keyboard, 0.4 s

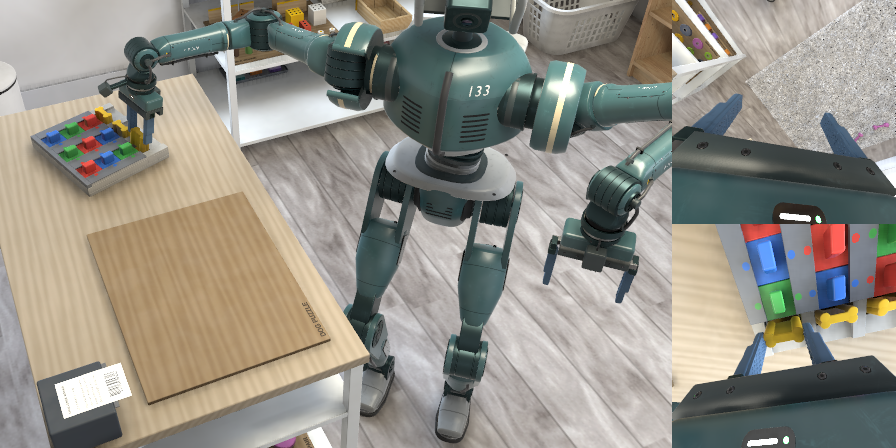R -439 1171 1592, -14 99 -5, -70 -6 71, 51. L 440 1006 958, 0 100 0, 94 0 -33, 110. Base. Camera 2092, 1 67 74, 100 -2 0

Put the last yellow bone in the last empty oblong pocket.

R> a1 f11 s2 i2 l5 x6
